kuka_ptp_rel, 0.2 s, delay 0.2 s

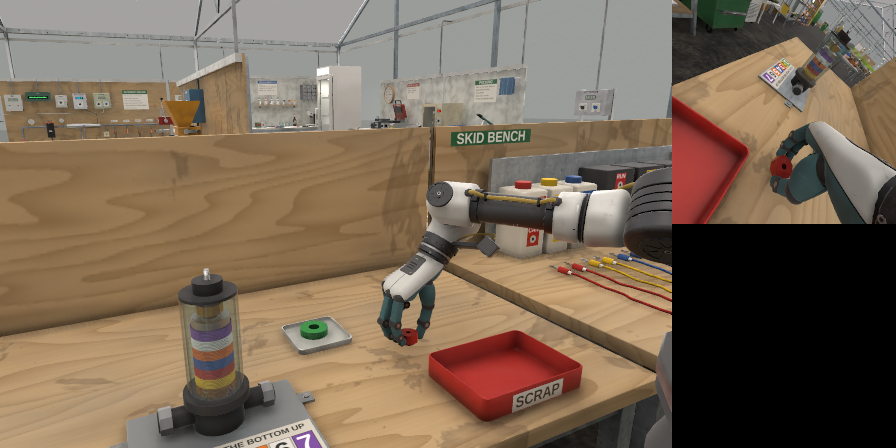R joints 11 50 75 82 -74 -66, 418 -480 31, 0 0 -100, 64 77 0, 26, tips 15 26 124, 23 67 125, 6 68 125, -10 43 56, -22 41 51. Torso joints 413. Base. Camera 227 232 413, 41 -88 -24, -91 -41 -1

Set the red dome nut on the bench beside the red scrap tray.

PTP_REL {A1 0.59, A2 -0.75, A3 -1.88, A4 -0.12, A5 0.14, A6 -1.47}
GRIP(11.0)
SET_thumb({thumb_x 0.0, thumb_y -0.4, thumb_z 0.7})
SET_middle({middle_x 0.0, middle_y 1.0, middle_z 0.7})
